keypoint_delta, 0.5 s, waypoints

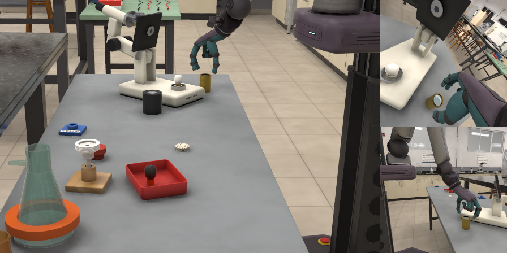R 56 449 1893, 0 100 0, -77 0 63, 60, tips 15 9 124, 24 84 125, 6 85 126, -10 41 66, -21 40 59. Camera 529, 0 33 95, 100 -1 0

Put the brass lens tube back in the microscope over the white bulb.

R501516499494499508508499493t500505500i500495500m500495500r500500500l500500499
